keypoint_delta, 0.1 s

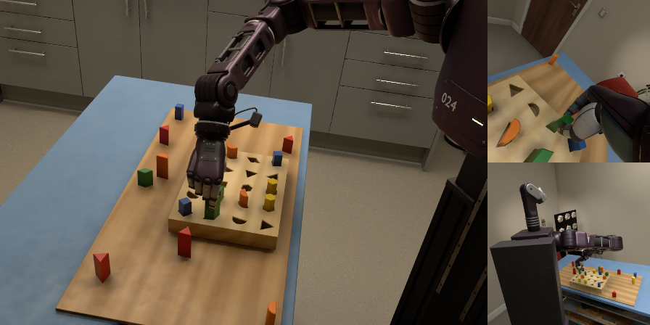R -9 590 709, 1 100 0, -8 0 -100, 5, tips 12 26 104, 13 50 105, 6 38 53, -9 36 47, -18 35 42. Base. Camera 675, 5 58 82, 100 -8 0

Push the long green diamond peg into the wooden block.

R500506500499500495500500506t501512496i502488496m500500500r500499501l500500500 B500500500
